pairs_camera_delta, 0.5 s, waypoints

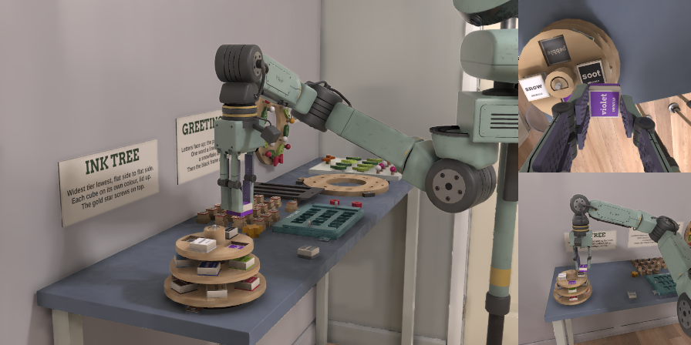R -35 48 1194, 0 98 20, 62 -16 77, 33. Camera 450, 0 -98 -19

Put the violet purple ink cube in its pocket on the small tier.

position x=-4 y=+30 z=-53 rotation rx=-0.1 ry=-13.0 rz=-2.7 grip=-16
